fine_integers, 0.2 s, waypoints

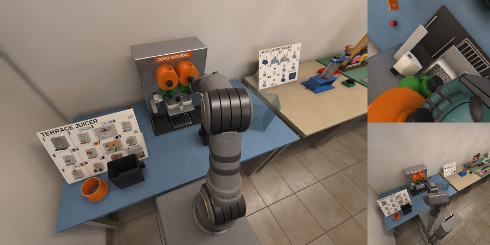R 620 -140 335, 100 -2 0, 0 -1 -100, 23, tips 13 19 104, 18 56 105, 3 54 105. Base. Camera 12 132 785, 60 -23 -77, -36 -93 0
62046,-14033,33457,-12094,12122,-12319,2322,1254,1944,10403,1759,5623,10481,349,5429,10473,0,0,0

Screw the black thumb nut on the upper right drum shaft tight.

61960,-14160,33424,-8053,14257,-8225,842,1591,3750,9902,1691,4389,10104,385,4920,10293,2,1,1
